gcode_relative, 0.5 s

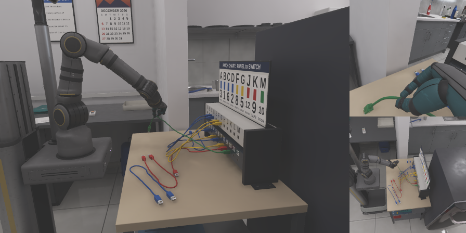R 399 177 138, -28 50 -82, 87 49 0, 0, tips 13 32 105, 13 47 105, 5 36 62. Base. Camera 352 -933 394, 12 97 -23, 99 -13 -3

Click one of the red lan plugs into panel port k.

G91 G1 X10.9 Y-16.5 Z-42.3
